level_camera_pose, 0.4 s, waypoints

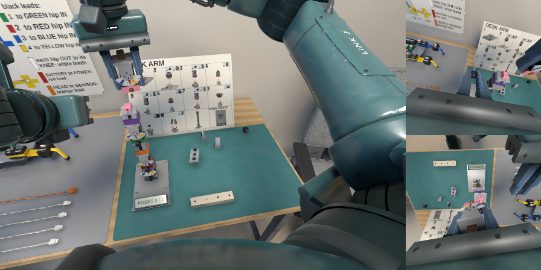R -155 198 358, 0 100 0, -93 0 -37, 36. L -255 236 304, -16 57 81, 98 1 18, 13. Base. Head -30 45. Camera 561, 0 71 71, 100 0 0
R461549339500600500407500463036 L436559326484557581598501518013 B500500500 E500500

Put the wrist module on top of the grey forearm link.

R456557338499600501402499482026 L436559326484557581598501519001 E501500
